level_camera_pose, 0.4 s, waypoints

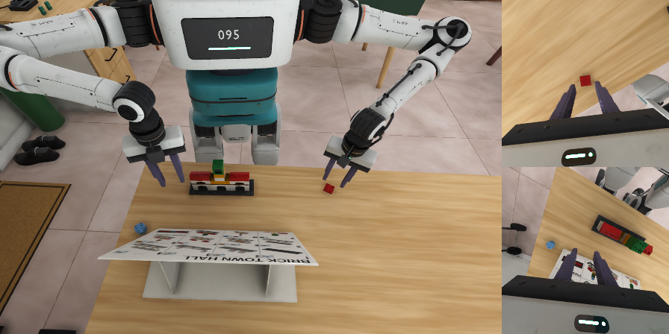R -215 571 345, 2 100 -7, 96 0 27, 41. L 282 675 408, 0 100 0, -88 0 48, 48. Base. Camera 741, 1 83 56, 100 -1 0
R446643336502600493596500527041 L570669352500600500412500548048 B500500500

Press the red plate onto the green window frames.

R420663318508599488586500551041
